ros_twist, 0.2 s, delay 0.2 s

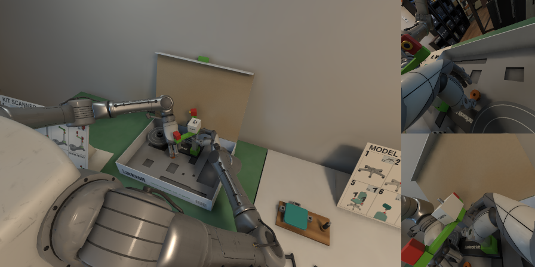R 636 -94 971, 3 97 -24, 100 -3 1, 18, tips 16 34 134, 25 68 135, 7 68 135, -11 47 60. L 576 5 882, -2 -2 -100, 71 71 -3, 39, tips 14 -23 134, 25 -78 135, 7 -79 136, -11 -44 71. Base. Camera 19 -368 1678, 65 26 -72, 39 -92 2

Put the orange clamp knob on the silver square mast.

right_twist: {linear: {x: 0.000, y: 0.000, z: 0.000}, angular: {x: 0.00, y: 0.00, z: 0.00}}
right_gripper: {position: 0.004}
right_thumb: {thumb_x: 0.000, thumb_y: 0.000, thumb_z: 0.000}
right_index: {index_x: 0.000, index_y: 0.000, index_z: 0.000}
right_middle: {middle_x: 0.000, middle_y: 0.000, middle_z: 0.000}
right_ring: {ring_x: 0.000, ring_y: 0.000, ring_z: 0.000}
left_twist: {linear: {x: -0.004, y: -0.004, z: -0.056}, angular: {x: 0.00, y: 0.02, z: 0.00}}
left_gripper: {position: 0.040}
left_thumb: {thumb_x: 0.000, thumb_y: 0.000, thumb_z: 0.000}
left_index: {index_x: 0.000, index_y: 0.000, index_z: 0.000}
left_middle: {middle_x: 0.000, middle_y: 0.000, middle_z: 0.000}
left_ring: {ring_x: 0.000, ring_y: 0.000, ring_z: 0.000}
cmd_vel: {linear: {x: 0.000, y: 0.000}, angular: {z: 0.00}}
